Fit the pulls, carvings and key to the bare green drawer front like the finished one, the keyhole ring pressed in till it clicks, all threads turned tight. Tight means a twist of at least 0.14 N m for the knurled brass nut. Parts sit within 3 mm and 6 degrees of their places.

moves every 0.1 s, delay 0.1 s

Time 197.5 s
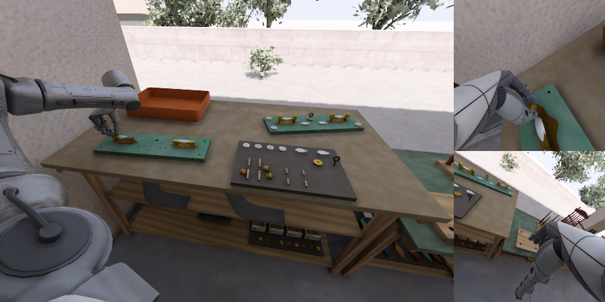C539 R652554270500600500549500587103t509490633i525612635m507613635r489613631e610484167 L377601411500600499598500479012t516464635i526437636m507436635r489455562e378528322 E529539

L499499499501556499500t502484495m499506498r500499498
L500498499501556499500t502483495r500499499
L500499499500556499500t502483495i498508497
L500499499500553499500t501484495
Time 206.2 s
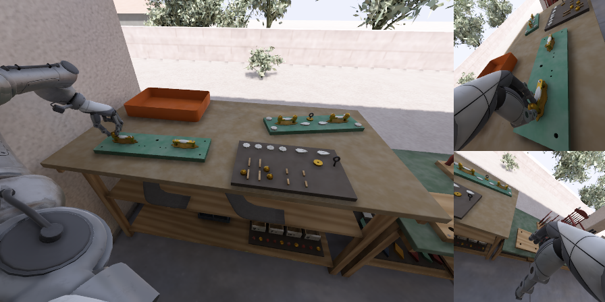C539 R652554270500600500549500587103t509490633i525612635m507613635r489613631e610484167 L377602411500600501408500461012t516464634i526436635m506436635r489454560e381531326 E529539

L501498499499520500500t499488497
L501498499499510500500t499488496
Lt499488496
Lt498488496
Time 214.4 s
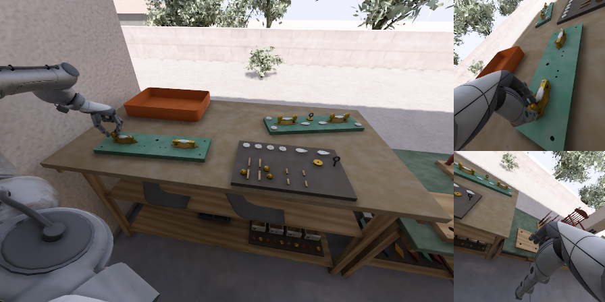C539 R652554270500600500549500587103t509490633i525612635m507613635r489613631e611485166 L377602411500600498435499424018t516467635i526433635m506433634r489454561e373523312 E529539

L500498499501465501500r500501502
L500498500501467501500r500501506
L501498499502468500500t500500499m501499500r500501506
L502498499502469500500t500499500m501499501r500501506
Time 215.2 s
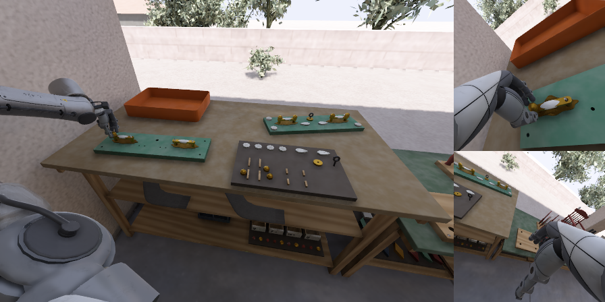C539 R652554270500600500549500587103t509490633i525612635m507613635r489613631e611485166 L377601411500600499532499405022t515468635i526430635m507431636r489456571e371518306 E529539

L500499500501450501500r500500501
L500499500500449501500
L500499499500449500500e515523536
L501499499499455500500
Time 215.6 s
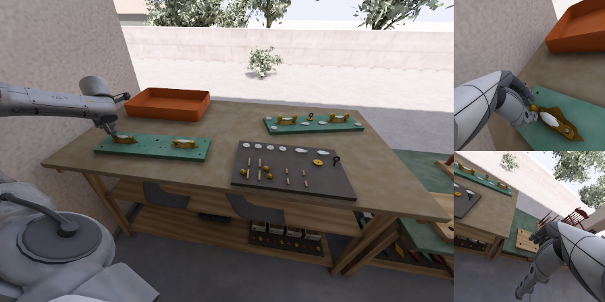C539 R652554270500600500549500587103t509490633i525612635m507613635r489613631e610485166 L377601411501600501587500451022t515468635i526430635m507431636r489456571e375526317 E529539

L502498499499462501500
L501500498499472501500
L501500498499481500500
L501500498499488500500
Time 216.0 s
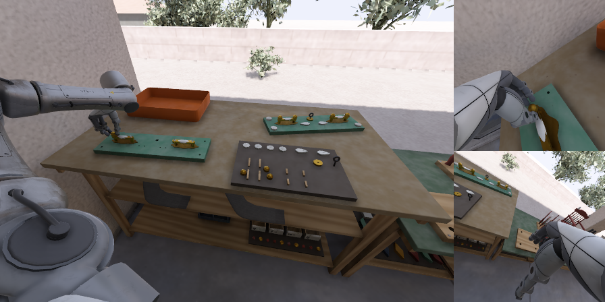C539 R652555270500600500549500587103t509490633i525612635m507613635r489613631e610485166 L377602411500600501600500500022t515468635i526430635m507431636r489456571e380532326 E529539

L501500499499492500500
L501500499499495500500
L500499499
hold
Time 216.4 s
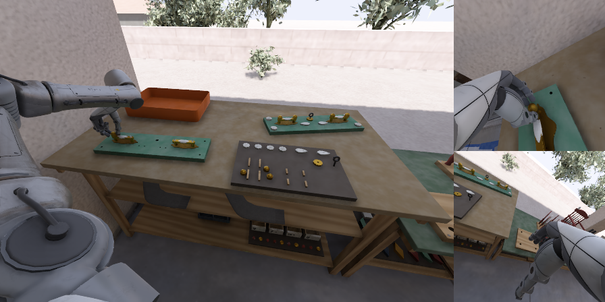C539 R652555270500600500549500587103t509490633i525612635m507613635r489613631e610485166 L377602411500600500599500511022t515468635i526430635m507431636r489456571e382533328 E529539

hold
Lt501497500i499501500m500502500
Lt501493500i499505500m500505500
Lm500506500
Lt500499499i500505500m500506500
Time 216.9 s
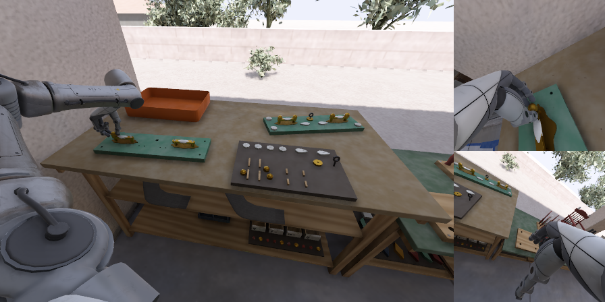C539 R652555270500600500549500587103t509490633i525612635m507613635r489613631e610485166 L377602411500600500599500510016t516466635i525433635m507434636r489456571e382533328 E529539

Li500505500m500501499
Lt501491498i500502499m500503498r500500499
Lt502484496i499502498m499505497r500500497
Lt502479494i499504498m499507497
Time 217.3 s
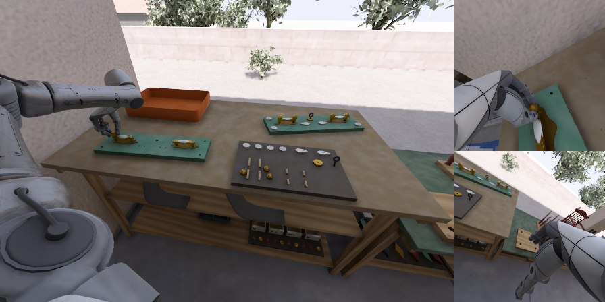C539 R652554270500600500549500587103t509490633i525612635m507613635r489613631e610485166 L377602411500600500599500510014t516466635i526436635m507436635r489456571e382533328 E529539

Lt502481494i499506498r500500497
Lt502483495r500500497
L499498498500501500500t502483495r500500497
L499498498500505500500t502483495r500500497
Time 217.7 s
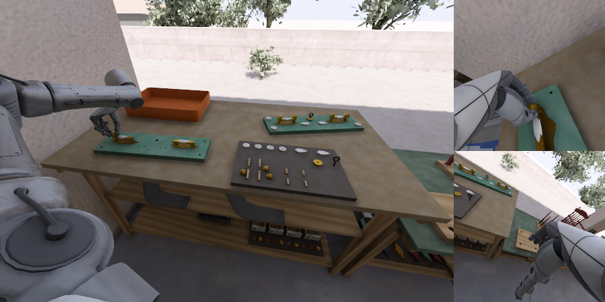C539 R652555270500600500549500587103t509490633i525612635m507613635r489613631e610485166 L377602411500600500599500510013t516464635i525435635m506435635r489456567e382533328 E529539

L499499499501511500500t502483495r500499497
L499499499501520500500t502483495r500499497
L499498498500530500500t501483495r500499497
L499498499500540500500t501483495
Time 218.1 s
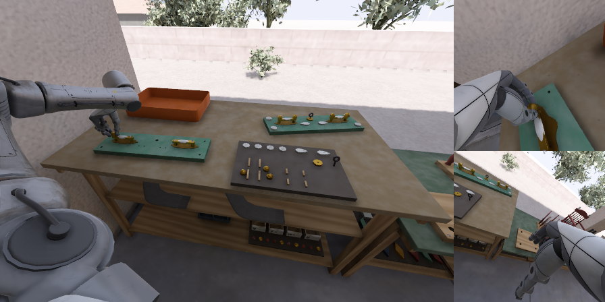C539 R652555270500600500549500587103t509490633i525612635m507613635r489613631e610485166 L377602411500600500599500488013t516464635i525435635m506436635r489455563e378530322 E529539

L498499499500548500500t501483495r500499498
L499499499501552500500t501483495
L499499499501552499500t501482494r499499499
L499499499500551499500t501482494
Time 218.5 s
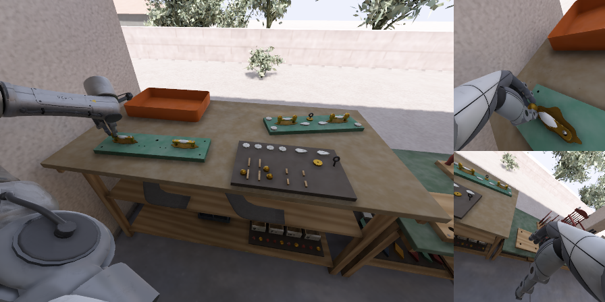C539 R652555270500600500549500587103t509490633i525612635m507613635r489613631e610485167 L377602411499600499568500427013t516464635i525435635m506436635r489454560e372521309 E529539

L499499499500551499500t501483494
L499499499501544499500t501483495i499507498
L499499499501537499500t501484495
L499498499501533499500t501484495
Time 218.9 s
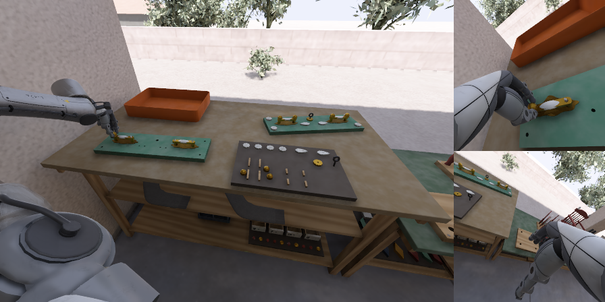C539 R652555270500600500549500587103t509490633i525612635m507613635r489613631e611485167 L377602411500600499507499400013t516464635i526435635m506436635r488454560e371517305 E529539

L499499500500532499500t501484495
L500499500500532500500t501484495
L501499499500532500500t501484495i498508497
L501499499500536500500t501484495
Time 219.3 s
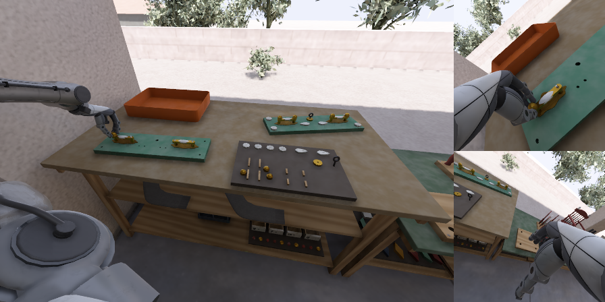C539 R652555270500600500549500587103t509490633i525612635m507613635r489613631e610485166 L377602411499600500461500408012t516464635i526435635m506436635r488454560e372521309 E529539

L501499499499544499500t500484495
L501498500499547499500t500484495e522525543
L502498499500543499500t500485495
L502498499500535499500t500484495
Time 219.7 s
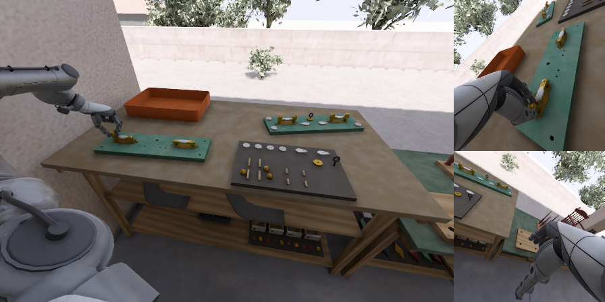C539 R652554270500600500549500587103t509490633i525612635m507613635r489613631e611485166 L377602411500600500414500448012t516464635i525435635m506436635r488454560e379530323 E529539

L502498498499525500500t500484495
L502498498499516500500t500484495
Lt500484495
Lt500484495
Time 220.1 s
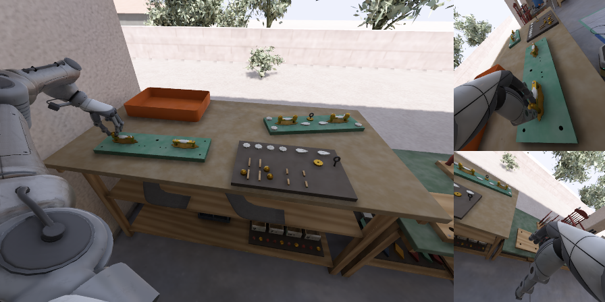C539 R652554270500600500549500587103t509490633i525612635m507613635r489613631e611485166 L377602411501600501402501479013t516464635i525435635m506436635r488454560e386536332 E529539

Lt500484495
Lt500484495
L501498498500498500500t500490498i499505499m500504499
L501497498500494500500t500498500i500501500m500501500
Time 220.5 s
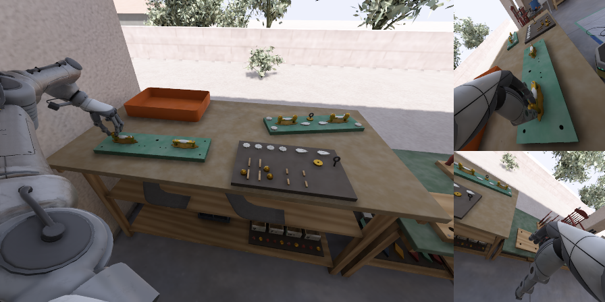C539 R652554270500600500549500587103t509490633i525612635m507613635r489613631e611485166 L377602411500600500402501478013t516465635i525435635m506436635r488454560e385536332 E529539

L501497498499486500500t500500499i500499500m500499500
L501497498500476500500t500500499
L500497498500466500500i500498500m500499500
L500498498500457500500t500500499m500499500
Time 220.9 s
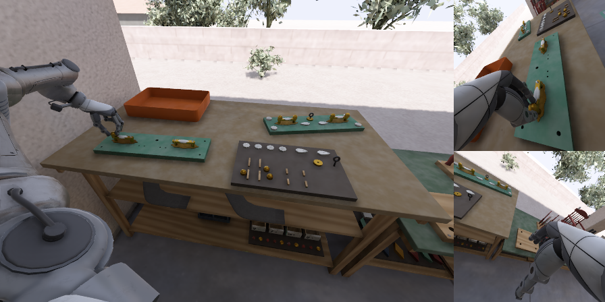C539 R652554270500600500549500587103t509490633i525612635m507613635r489613631e611485166 L377602411500600499415500447016t516466635i525433635m506435636r488454560e378529321 E529539

L500499498500454500500t500503500i500496500m500496500
L500499498501459501500
L500498499502464501500i500498500r500501501
L501498499502466500500r500502505
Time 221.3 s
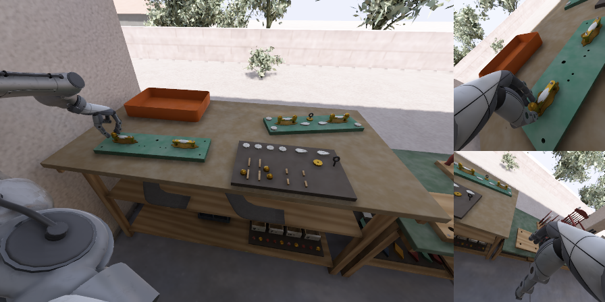C539 R652555270500600500549500587103t509490633i525612635m507613635r489613631e611485166 L377602411499600499461499408022t515469634i525430635m506431636r488454560e372520308 E529539

L501498499501468500500i500501500r501501506
L502497499501469500500r501501506
L502498499502469500500m501500500r500501506e498499495
L501499499502464500500
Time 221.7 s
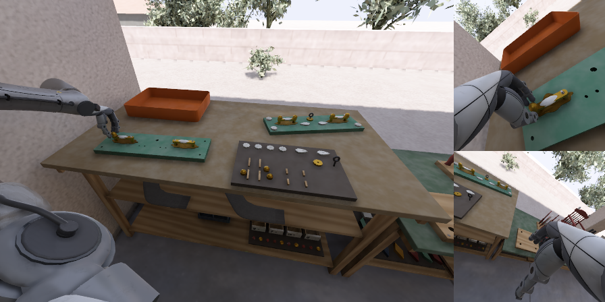C539 R652555270500600500549500587103t509490633i525612635m507613635r489613631e610485166 L377602411500600499506499400022t515469634i525431635m506431636r489456568e371518304 E529539

L500499500501458500500
L500498500501454501500t500499500r500500501
L501498500501451501500
L500498500500449501500
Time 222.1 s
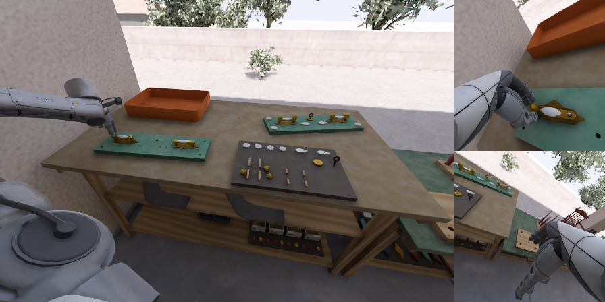C539 R652554270500600500549500587103t509490633i525612635m507613635r489613631e611485166 L377601411500600501566500425022t515468634i525431635m507431636r489456571e372521309 E529539

L500499500500449500500
L501500499499453500500
L501500498499460501500
L501499498499469501500
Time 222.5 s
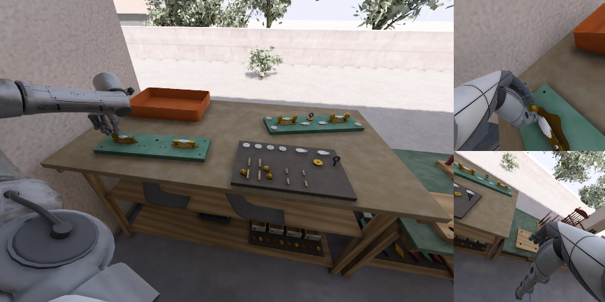C539 R652554270500600500549500587103t509490633i525612635m507613635r489613631e610485166 L377601411500600501599500483022t515468635i525431635m507431636r489456571e378530322 E529539

L501500498499478500500
L501500498499486500500e510506514
L500500498499491500500
L501499499499495500500
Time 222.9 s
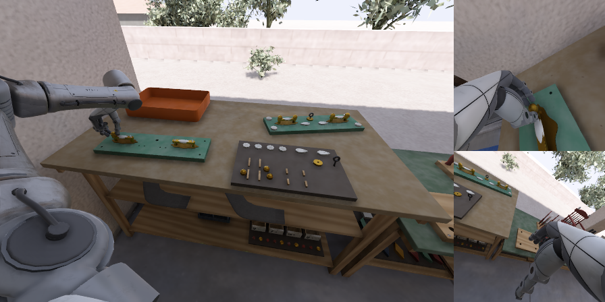C539 R652554270500600500549500587103t509490633i525612635m507613635r489613631e610485166 L377602411500600500600500508022t515468635i525431635m507431636r489456571e381533327 E529539

L501499499500498500500
hold
hold
Lt500497500i500501500m500503500
L500499499t501494500i500504500m500506500
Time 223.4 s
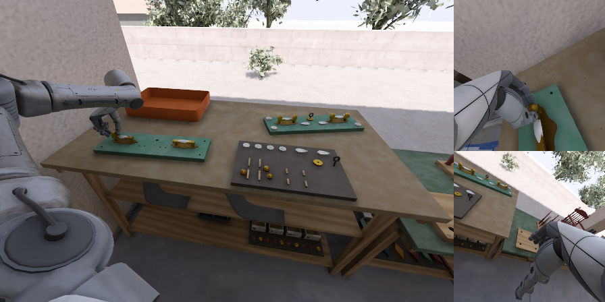C539 R652554270500600500549500587103t509490633i525612635m507613635r489613631e610485166 L377602411500600500600500510021t515468634i525431635m507431636r489456571e382533328 E529539

Li500504500
Lt500500499i500504500m500506499
Lt500500499i500505500m500501499
Lt501493499i500501500m499502499
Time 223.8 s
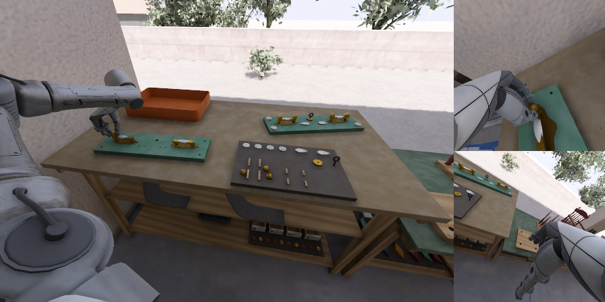C539 R652554270500600500549500587103t509490633i525612635m507613635r489613631e610485166 L377602411500600500600500510015t516467635i526435636m507436636r489456571e382533328 E529539

Lt502486497i499502499m499504498r500500498
Lt502483496i499503498m499506498r500500497
Lt501486496m500505498r500500497
Lt501486496i499506498m500506498r500500497
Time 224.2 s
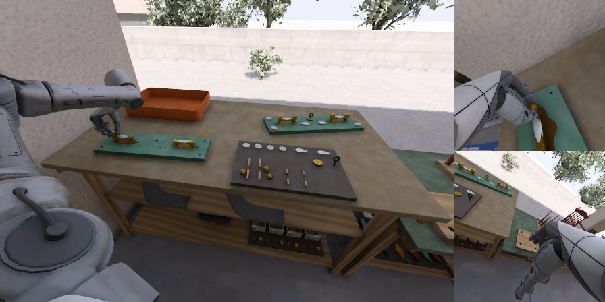C539 R652555270500600500549500587103t509490633i525612635m507613635r489613631e610485166 L377602411500600500600500509013t516464635i525434635m506437635r489456568e382533328 E529539

L499499499500501500500t501485495m500506497r500500497
L499499499500505500500t501484495i499507498r500499497
L499499499500512500500t501484495r500499497
L499498499500522500500t501484495r500499497
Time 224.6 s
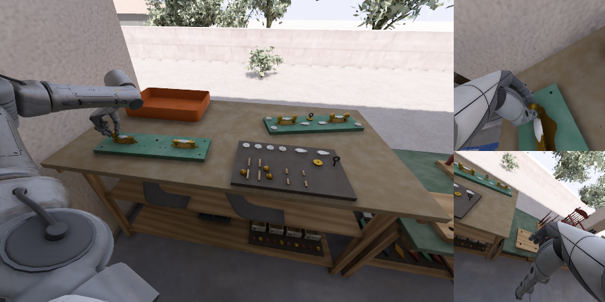C539 R652555270500600500549500587103t509490633i525612635m507613635r489613631e610485166 L377602411500600500600500504012t516464635i525435635m507437635r489456565e380532326 E529539

L499499499500532500500t501484495r500499497
L499499499501542500500t501484495
L499499499501549500500t501484495m500505498r500499498
L499499499500552499500t501484495i499506498r500499499
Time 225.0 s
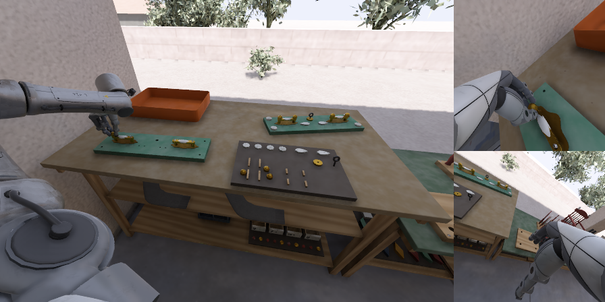C539 R652555270500600500549500587103t509490633i525612635m507613635r489613631e610485166 L377602411499600500589500454012t516464635i526435635m507437635r489454561e374525314 E529539

L499499499500552499500t501484495
L500499499501552499500t501484495
L500499499501549499500t501484495
L499499499501542499500t501485495
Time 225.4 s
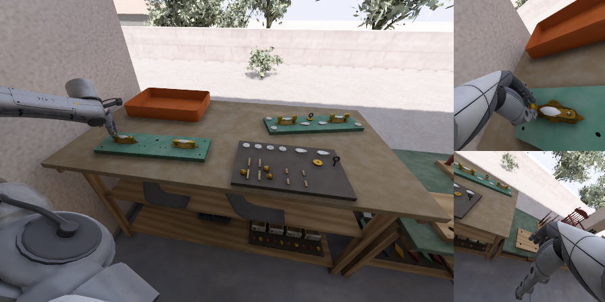C539 R652554270500600500549500587103t509490633i525612635m507613635r489613631e611485167 L377602411500600499533499406012t516464634i526435635m507437635r489454560e371518305 E529539

L499499499501535499500t500485496m500506498
L499499499500531500500t500485496
L500499499500531500500t500485496
L500499499500532500500t500485495i498508497
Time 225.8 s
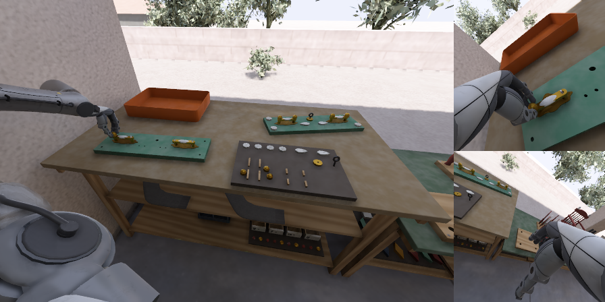C539 R652555270500600500549500587103t509490633i525612635m507613635r489613631e610485167 L377602411499600500482500402012t516463635i526434635m507437635r489454560e371519306 E529539

L500499499500533499500t500486495
L500499499499536499500t500486495
L501499499499544500500t500487495
L502498499500547500500t500487496
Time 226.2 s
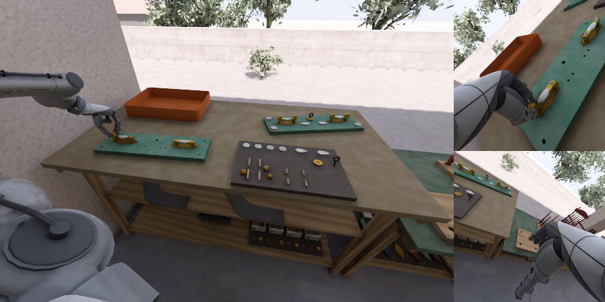C539 R652554270500600500549500587103t509490633i525612635m507613635r489613631e610485166 L377602411500600500436500424012t516463634i525434635m507436636r489454560e374525315 E529539

L501498499500542499500t500486495e526525545
L501498498499533499500t500485496
L501498498499524500500t500486496
L501499498499515500500t500486496
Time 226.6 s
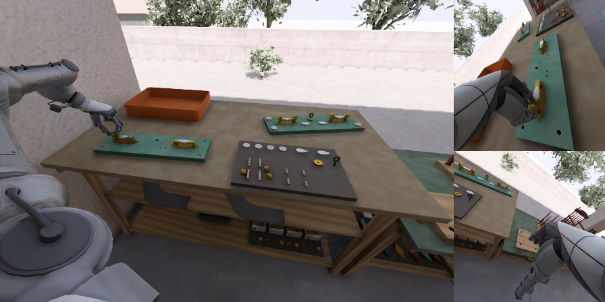C539 R652554270500600500549500587103t509490633i525612635m507613635r489613631e610485166 L377602411501600501405501470012t516464634i525434635m507437635r489454560e384534330 E529539

L501498498499507500500t499488496i499507498m500505498
Lt499489496i499506498m500504498
Lt499490497
Lt499490497
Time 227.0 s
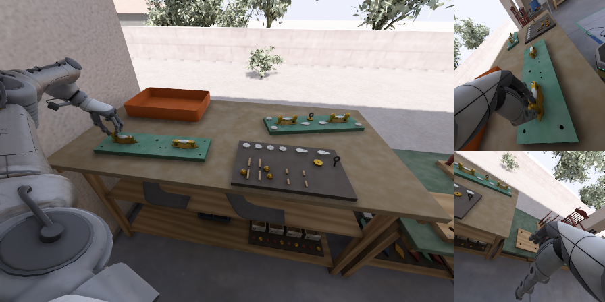C539 R652554270500600500549500587103t509490633i525612635m507613635r489613631e610485166 L377602411501600500402501479013t516464634i525434635m507437635r489454560e386536333 E529539

L501498498500498501500t499494498i500503499m500502499
L501497498500493500500t500499500i500501500m500501500
L501497498500485500500t500501500i500499500m500499500
L500497498500475500500
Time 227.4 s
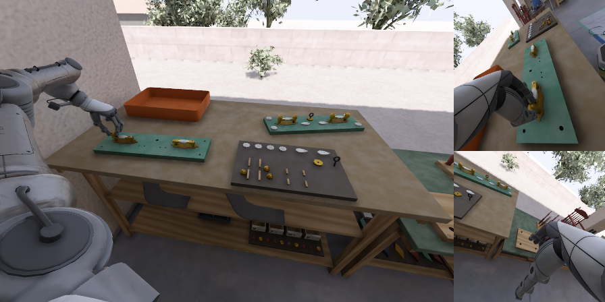C539 R652554270500600500549500587103t509490633i525612635m507613635r489613631e610485166 L377602411500600500404500472015t516466635i526434635m507436636r489454560e383533329 E529539

L500497498500465500500i500498500m500499500
L500498498500456501500t500500499i500498500m500499500
L499499498501454501500t500502499i500497500m500497499
L500498498502459500500i500498500
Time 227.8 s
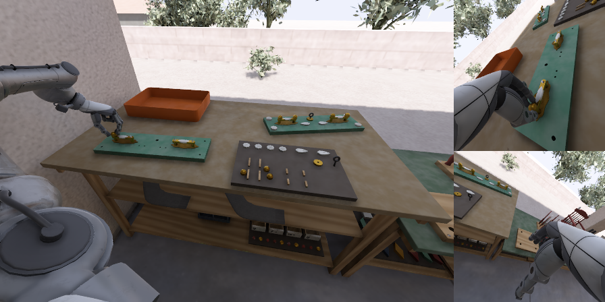C539 R652554270500600500549500587103t509490633i525612635m507613635r489613631e611485166 L377602411499600498433498426018t516467634i525432635m507434636r489454560e374523313 E529539

L500498499502464500500t500502500i500499500m500498500
L501498499501467500500i500501500m500498500r500501502
L501499499501468500500i500501500r500501505
L502498499502469500500i500500501m500499500r500501506
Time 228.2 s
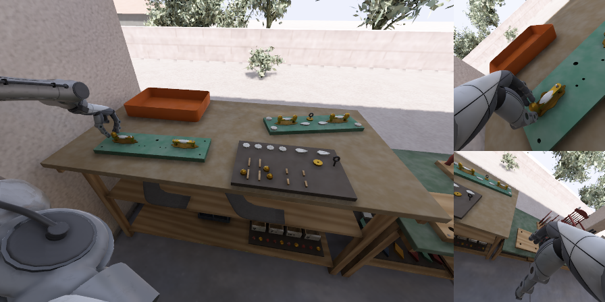C539 R652554270500600500549500587103t509490633i525612635m507613635r489613631e611485166 L377602411500600498479498402022t515469634i525431635m507431635r489454562e371518305 E529539

L502498499502468501500i500499500r500501506
L502499499501464501500r500501505
L501499500501459500500r500501504
L500499500501454500500
